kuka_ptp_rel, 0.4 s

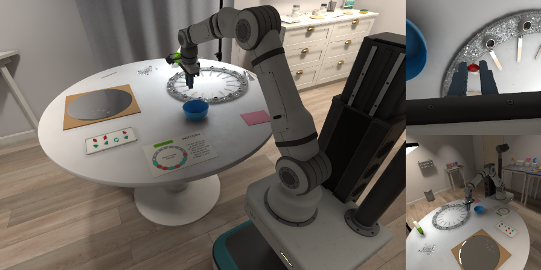R joints 84 31 80 -4 59 -83, 116 -634 98, -4 -18 -98, 1 -98 18, 17. Torso joints 270. Base. Camera 497 261 557, -35 -70 -62, -89 46 -2

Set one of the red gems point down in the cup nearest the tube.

PTP_REL {A1 7.14, A2 3.99, A3 -6.30, A4 -6.47, A5 2.20, A6 -13.21}
GRIP(14.0)
